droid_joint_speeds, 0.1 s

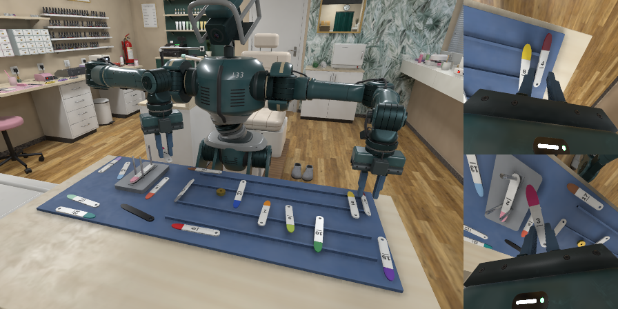R joints 102 28 -92 99 -79 91 29, 441 -76 111, 0 0 -100, -67 74 0, 17. L joints 96 83 -94 94 -89 92 11, 405 498 51, 0 0 -100, 0 100 0, 26. Torso joints 352. Base. Camera 1073 310 442, -87 -25 -43, -27 96 0

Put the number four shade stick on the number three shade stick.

[0.08, 0.22, 0.09, 0.10, 0.10, 0.13, -2.05, 1.00, 0.00, 0.00, 0.00, 0.00, 0.00, 0.00, 0.00, 0.76, 0.000, 0.000, 0.000, 0.00]
